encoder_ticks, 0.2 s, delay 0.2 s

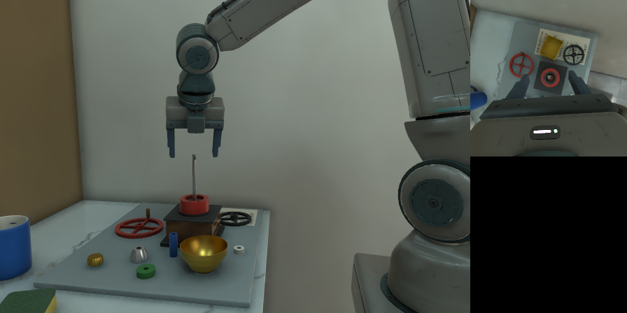R joints 41 9 40 115 -43 52 -90, 509 -130 213, 21 -46 -86, -91 -42 0, 81. Torso joints 488. Camera 258 504 316, 24 -96 -17, -97 -25 1
2512,2155,2506,3354,1554,2639,1020,81,488

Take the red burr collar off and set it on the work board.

2466,2247,2473,3428,1395,2569,1204,81,488
